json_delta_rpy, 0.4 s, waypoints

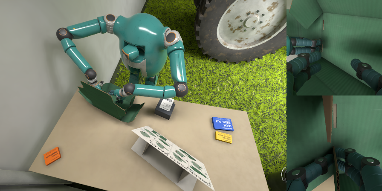R 444 -171 27, 19 8 -98, 1 100 8, 0, tips 0 -7 144, 12 7 146, -12 7 146. L 425 -29 99, 9 -64 -76, -3 77 -64, 50, tips 0 38 146, 12 -30 147, -12 -30 147. Base. Camera 787 402 898, -50 -25 -83, -44 90 0

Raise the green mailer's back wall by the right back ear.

{"right": {"position": {"x": -0.2, "y": -1.6, "z": -4.0}, "rotation": {"roll": -0.4, "pitch": 0.6, "yaw": -0.1}, "thumb": {"thumb_x": 0.0, "thumb_y": 15.4, "thumb_z": -7.4}, "index": {"index_x": 0.0, "index_y": -15.6, "index_z": -7.9}, "middle": {"middle_x": 0.0, "middle_y": -14.9, "middle_z": -6.9}}, "left": {"position": {"x": -6.0, "y": 41.0, "z": 38.4}, "rotation": {"roll": -3.3, "pitch": 27.7, "yaw": 16.5}, "grip": 0.36, "thumb": {"thumb_x": 0.0, "thumb_y": -5.5, "thumb_z": -0.6}}, "base": {"forward": -0.2, "left": -0.1, "turn_left": 0.0}}
